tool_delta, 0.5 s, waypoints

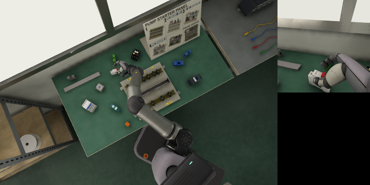R -156 1119 351, -68 71 -19, -27 0 96, 37, tips 13 15 104, 20 64 105, 5 64 105, -8 34 55. Base. Camera 1204, 0 99 16, 100 0 0

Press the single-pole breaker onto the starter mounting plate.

R482500518500500500501t500500500m500500500r500500500 B500500500
